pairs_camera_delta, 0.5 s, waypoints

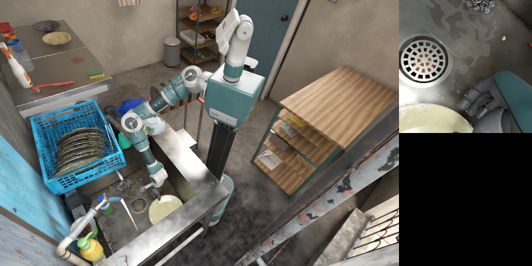R -254 383 1243, 21 88 43, -67 -19 71, 32, tips 15 24 124, 21 70 125, 4 71 125, -12 73 122, -27 75 109. Base. Camera 1251, 9 -66 -75

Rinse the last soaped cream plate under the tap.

position x=-1 y=+14 z=+14 rotation rx=+0.2 ry=-0.1 rz=+0.4 grip=+4 thumb thumb_x=+0 thumb_y=-2 thumb_z=+0 index index_x=+0 index_y=+2 index_z=+0 middle middle_x=+0 middle_y=+1 middle_z=+0 ring ring_x=+0 ring_y=+0 ring_z=+0 little little_x=+0 little_y=+0 little_z=+0 | base forward=+0 left=+0 turn_left=+0.0
